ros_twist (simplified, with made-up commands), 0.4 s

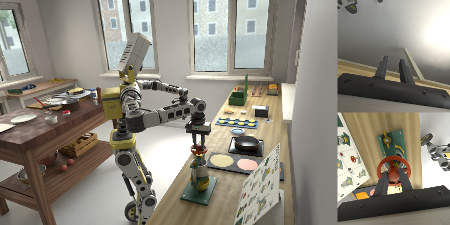R 347 -488 257, 1 0 -100, -82 57 -1, 27. L 450 220 128, 0 0 -100, 52 86 0, 28. Base. Camera 50 -1448 807, 15 93 -35, 98 -19 -6

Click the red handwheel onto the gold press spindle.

right_twist: {linear: {x: 0.000, y: 0.000, z: 0.000}, angular: {x: 0.00, y: -0.01, z: 0.00}}
right_gripper: {position: 0.040}
left_twist: {linear: {x: 0.000, y: 0.000, z: 0.000}, angular: {x: 0.00, y: 0.00, z: 0.00}}
left_gripper: {position: 0.028}
cmd_vel: {linear: {x: 0.000, y: 0.000}, angular: {z: 0.000}}
